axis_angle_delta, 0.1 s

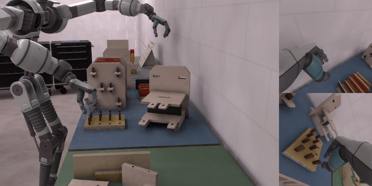R 510 -520 100, 18 -43 -89, 98 14 13, 7, tips 21 38 153, 23 77 155, 9 55 93. L 811 356 417, 0 -47 -88, -100 2 -1, 42, tips 21 -27 153, 34 -89 154, 9 -89 154. Base. Camera 960 -1846 565, -14 95 -26, 99 14 -1

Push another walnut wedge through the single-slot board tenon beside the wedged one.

right position: 0.0 0.0 -0.5; rotation: 0.62 0.43 -0.66 0.1; gripper: 0.7; thumb: 0.0 0.1 0.0; index: 0.0 0.0 0.0; middle: 0.0 0.0 0.0
left position: 0.0 0.0 -0.1; rotation: -0.07 0.98 -0.18 0.1; gripper: 4.2; thumb: 0.0 0.0 0.0; index: 0.0 0.0 0.0; middle: 0.0 0.0 0.1
base: 0.0 0.0 0.0
